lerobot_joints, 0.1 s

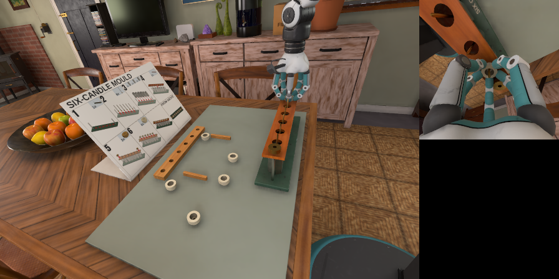R joints 25 31 120 0 28 53, 462 -187 138, 0 0 -100, 21 -98 0, 26, tips 0 -21 146, 21 -6 146, 13 17 146, -12 17 146, -20 -6 146. Torso joints 756. Base. Camera 275 525 455, 52 -64 -56, -82 -56 -12
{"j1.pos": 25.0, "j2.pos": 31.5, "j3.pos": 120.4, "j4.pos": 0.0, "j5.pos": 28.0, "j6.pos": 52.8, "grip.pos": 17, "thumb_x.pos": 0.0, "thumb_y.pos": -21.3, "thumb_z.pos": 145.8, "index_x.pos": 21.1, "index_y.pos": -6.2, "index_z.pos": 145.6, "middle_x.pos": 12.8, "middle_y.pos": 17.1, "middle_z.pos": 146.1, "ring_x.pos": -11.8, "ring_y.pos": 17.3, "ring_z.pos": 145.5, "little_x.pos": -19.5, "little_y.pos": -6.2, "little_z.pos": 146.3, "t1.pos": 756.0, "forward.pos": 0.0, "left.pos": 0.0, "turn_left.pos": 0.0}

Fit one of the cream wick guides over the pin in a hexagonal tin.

{"j1.pos": 25.0, "j2.pos": 31.5, "j3.pos": 120.5, "j4.pos": 0.0, "j5.pos": 27.9, "j6.pos": 52.8, "grip.pos": 18, "thumb_x.pos": 0.0, "thumb_y.pos": -22.3, "thumb_z.pos": 145.8, "index_x.pos": 22.1, "index_y.pos": -6.1, "index_z.pos": 145.6, "middle_x.pos": 12.9, "middle_y.pos": 18.2, "middle_z.pos": 146.1, "ring_x.pos": -11.9, "ring_y.pos": 18.4, "ring_z.pos": 145.5, "little_x.pos": -20.5, "little_y.pos": -6.1, "little_z.pos": 146.3, "t1.pos": 756.0, "forward.pos": -0.2, "left.pos": -0.2, "turn_left.pos": 0.0}
